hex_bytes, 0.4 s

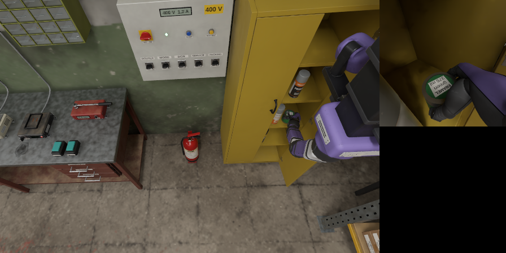R 676 1457 934, -23 76 60, 94 0 35, 74, tips 15 4 123, 20 95 121, 4 91 124, -12 89 119, -28 90 104. Base. Camera 2236, -5 86 51, 100 6 0

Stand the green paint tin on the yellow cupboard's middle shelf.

8008008008008008001D280A6618247FD8967E07FE8D280B8008468007FF8367F2800800800
